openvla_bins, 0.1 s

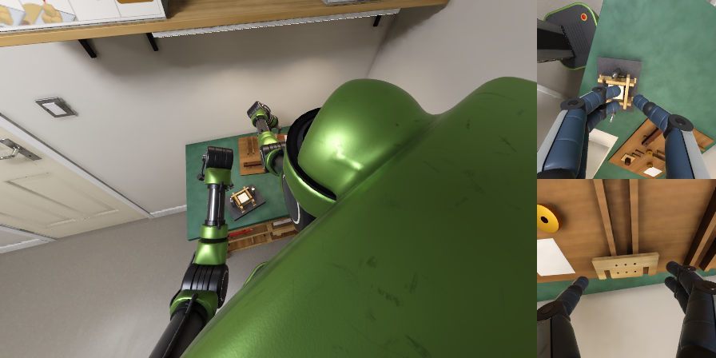R 5 -277 1090, -4 25 97, -99 11 -7, 107, tips 0 -62 146, 12 61 147, -12 61 147. L -182 21 758, 3 58 82, -56 -67 49, 17, tips 0 18 146, 12 -16 147, -12 -16 146. Base. Head -54 57. Camera 1681, 0 -54 -84

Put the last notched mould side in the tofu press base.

128 129 129 128 128 128 216 128 128 128 128 128 128 128 128 128 128 128 128 128 128 128 34 128 128 128 128 128 128 128 128 128 128 128 128 128 128
